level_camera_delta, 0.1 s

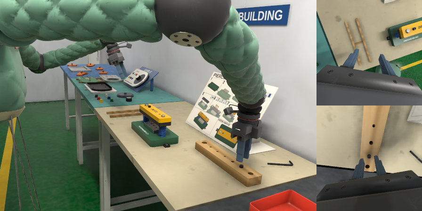R 293 385 833, -1 100 0, 70 0 71, 29. L -171 232 1441, 40 91 -4, -10 0 -100, 60. Base. Camera 1315, 1 26 97, 100 -4 0

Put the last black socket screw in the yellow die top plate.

R499519500500500499500 L500500500500500500500 B500500500
